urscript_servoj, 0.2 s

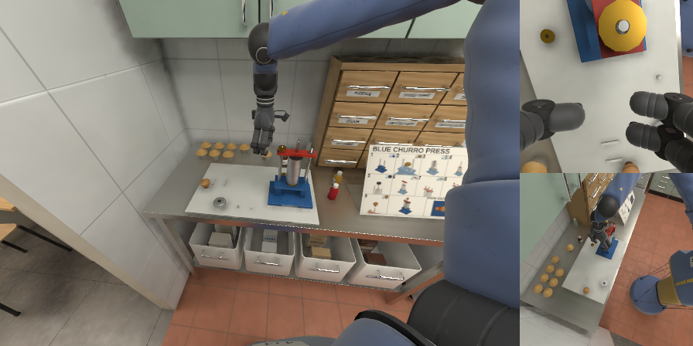R joints 132 32 -127 110 -68 29 17, 721 -191 249, -1 -1 -100, -82 57 1, 36, tips 0 -30 159, 15 29 160, -15 29 160. Torso joints 707. Base. Head -14 40. Camera 140 -26 632, 74 -18 -65, -24 -97 0
servoj([2.3082, 0.5615, -2.2110, 1.9222, -1.1875, 0.5059, 0.2926])
rq_move(194)
set_thumb([0.000, -0.030, 0.159])
set_index([0.015, 0.029, 0.160])
set_middle([-0.015, 0.029, 0.160])
set_torso([0.707])
set_base([0.000, 0.000, 0.0000])
set_head([-0.2438, 0.6979])

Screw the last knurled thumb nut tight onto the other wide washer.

servoj([2.2359, 0.5462, -2.2187, 1.8784, -1.1542, 0.4475, 0.0241])
set_thumb([0.000, -0.030, 0.158])
set_index([0.015, 0.030, 0.160])
set_base([0.000, 0.000, 0.0004])
